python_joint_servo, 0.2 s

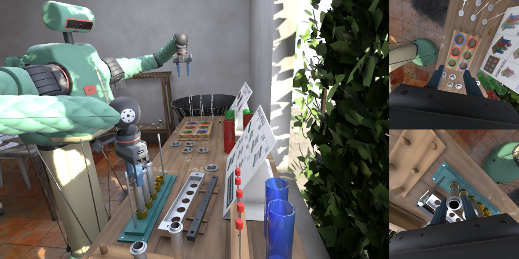R joints 107 78 -117 126 -93 80 -13, 582 -432 156, 0 0 -100, -86 50 0, 34. L joints 121 88 -99 136 -74 104 -30, 464 432 373, 0 0 -100, 99 17 0, 46. Torso joints 742. Camera 946 -962 510, -28 90 -32, 96 27 -7
right.servo_j([1.868, 1.363, -2.037, 2.191, -1.630, 1.388, -0.223])
right.gripper.move(0.034)
left.servo_j([2.106, 1.532, -1.734, 2.379, -1.284, 1.808, -0.518])
left.gripper.move(0.046)
torso.move(0.742)

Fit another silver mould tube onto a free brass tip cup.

right.servo_j([1.866, 1.361, -2.038, 2.189, -1.630, 1.387, -0.222])
right.gripper.move(0.048)
